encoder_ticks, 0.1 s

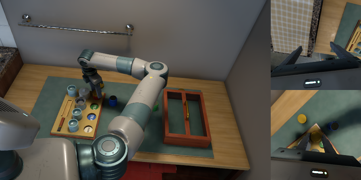R joints 85 43 -93 100 -102 89 -55, 631 -275 70, 5 -13 -99, -92 -38 0, 54. L joints 100 42 -83 90 -83 104 -131, 648 275 280, 0 0 -100, 0 -100 0, 128. Torso joints 679. Base. Camera -227 -185 1015, 64 -24 -73, -27 -96 8
3013,2534,995,3184,893,3066,1426,54,3184,2523,1108,3068,1108,3229,561,128,679,0,0,2048

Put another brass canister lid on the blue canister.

3025,2535,995,3187,903,3072,1426,54,3182,2524,1107,3070,1106,3227,562,128,682,0,0,2048
